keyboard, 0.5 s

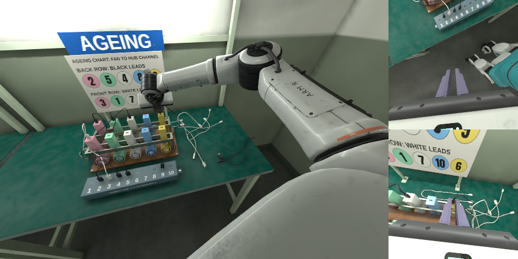R -175 369 554, -16 76 62, 97 0 25, 11. L -384 226 -13, 0 100 0, 100 0 -4, 14. Base. Head -31 42. Camera 566, 0 67 74, 100 0 0

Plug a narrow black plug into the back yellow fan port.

R> f12 x11
